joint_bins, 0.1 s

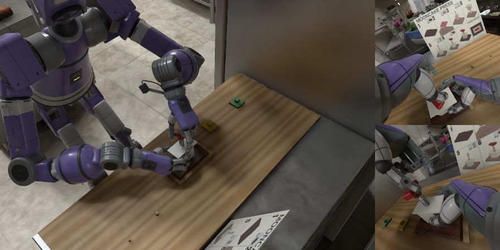R joints 55 28 -39 109 45 -40 66, 530 40 67, 0 89 -46, 100 0 0, 45, tips 15 15 124, 25 75 125, 7 76 125, -10 43 56. L joints 86 24 -43 112 40 -97 54, 547 31 156, -2 -20 -98, -99 11 -1, 36, tips 20 -13 124, 15 -85 125, 6 -43 74, -10 -40 66. Torso joints 366. Base. Camera 1040 -403 973, -48 46 -75, 73 68 -5

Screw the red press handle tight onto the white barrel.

128 128 128 128 128 128 128 81 128 128 128 128 128 128 128 128 128 128 128 128 126 133 132 130 131 129 125 107 128 129 128 128 128 128 128 128 128 128 128 128 128 128 128 128
